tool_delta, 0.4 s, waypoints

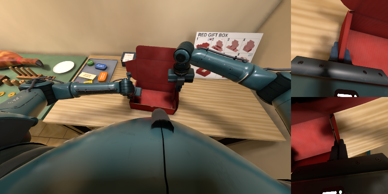R 178 405 341, 17 99 -2, 97 -17 -17, 2. L -69 508 393, 9 85 52, 99 0 -16, 9. Base. Head 7 55. Camera 533, 0 81 58, 100 0 0

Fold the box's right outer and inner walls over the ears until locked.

R500488498501500499498 L500500503500501500499 B499500500 E499499
